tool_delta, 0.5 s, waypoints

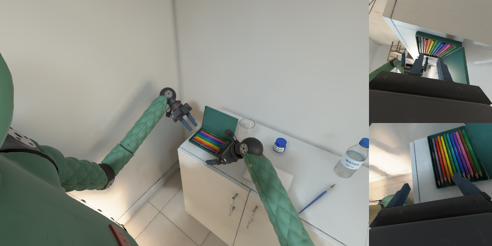R 102 726 593, -56 68 47, 64 0 77, 110. L -1 694 756, 59 64 -49, 64 0 77, 34. Camera 764, -4 66 75, 100 6 0

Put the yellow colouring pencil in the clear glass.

R489500516500500500500 L505500503500500500500
